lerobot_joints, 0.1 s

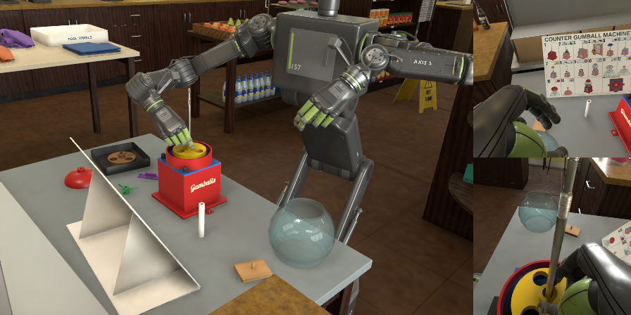R joints 45 45 -41 82 103 -86 -32, 438 -200 195, -45 21 -87, 41 91 1, 10, tips 15 29 124, 15 62 125, 6 45 63, -10 42 56, -22 42 51. L joints 99 75 -95 142 66 -53 87, 379 146 343, -1 -51 -86, -100 1 0, 31, tips 15 -24 124, 23 -69 125, 6 -70 125, -10 -40 66, -21 -39 59. Torso joints 425. Base. Camera 1319 616 722, -73 -53 -43, -60 80 5
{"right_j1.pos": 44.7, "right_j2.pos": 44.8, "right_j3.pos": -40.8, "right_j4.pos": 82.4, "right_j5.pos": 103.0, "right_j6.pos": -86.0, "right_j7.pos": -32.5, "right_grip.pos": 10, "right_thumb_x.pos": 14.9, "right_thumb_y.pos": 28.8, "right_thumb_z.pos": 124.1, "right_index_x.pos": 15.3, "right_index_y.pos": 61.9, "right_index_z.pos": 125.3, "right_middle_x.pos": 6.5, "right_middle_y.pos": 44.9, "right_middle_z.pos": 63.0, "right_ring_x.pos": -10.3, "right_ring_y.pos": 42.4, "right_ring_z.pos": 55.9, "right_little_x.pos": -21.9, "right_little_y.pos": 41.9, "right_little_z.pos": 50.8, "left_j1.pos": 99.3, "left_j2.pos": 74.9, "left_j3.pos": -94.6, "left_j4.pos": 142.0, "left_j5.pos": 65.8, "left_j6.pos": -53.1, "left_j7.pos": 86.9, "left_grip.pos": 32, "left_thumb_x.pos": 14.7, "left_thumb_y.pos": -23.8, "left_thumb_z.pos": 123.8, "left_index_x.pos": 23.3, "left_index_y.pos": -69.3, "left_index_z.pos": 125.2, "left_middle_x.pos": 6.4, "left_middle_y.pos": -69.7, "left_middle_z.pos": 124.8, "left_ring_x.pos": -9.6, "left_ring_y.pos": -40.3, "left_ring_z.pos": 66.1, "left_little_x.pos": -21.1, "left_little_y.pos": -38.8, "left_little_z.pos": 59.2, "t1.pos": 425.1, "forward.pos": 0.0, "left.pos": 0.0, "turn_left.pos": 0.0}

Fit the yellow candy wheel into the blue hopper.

{"right_j1.pos": 43.6, "right_j2.pos": 44.4, "right_j3.pos": -41.0, "right_j4.pos": 81.2, "right_j5.pos": 102.5, "right_j6.pos": -85.3, "right_j7.pos": -34.1, "right_grip.pos": 0, "right_thumb_x.pos": 17.0, "right_thumb_y.pos": 48.8, "right_thumb_z.pos": 118.0, "right_index_x.pos": 18.3, "right_index_y.pos": 42.8, "right_index_z.pos": 118.2, "right_middle_x.pos": 6.4, "right_middle_y.pos": 45.0, "right_middle_z.pos": 63.0, "right_ring_x.pos": -10.5, "right_ring_y.pos": 42.7, "right_ring_z.pos": 55.9, "right_little_x.pos": -21.2, "right_little_y.pos": 41.1, "right_little_z.pos": 51.2, "left_j1.pos": 99.3, "left_j2.pos": 74.9, "left_j3.pos": -94.6, "left_j4.pos": 141.9, "left_j5.pos": 65.8, "left_j6.pos": -53.1, "left_j7.pos": 86.9, "left_grip.pos": 32, "left_thumb_x.pos": 14.3, "left_thumb_y.pos": -23.9, "left_thumb_z.pos": 123.8, "left_index_x.pos": 23.3, "left_index_y.pos": -69.8, "left_index_z.pos": 125.2, "left_middle_x.pos": 6.4, "left_middle_y.pos": -69.7, "left_middle_z.pos": 124.9, "left_ring_x.pos": -9.6, "left_ring_y.pos": -40.3, "left_ring_z.pos": 66.2, "left_little_x.pos": -20.9, "left_little_y.pos": -38.8, "left_little_z.pos": 59.2, "t1.pos": 425.1, "forward.pos": -0.1, "left.pos": 0.1, "turn_left.pos": 0.0}
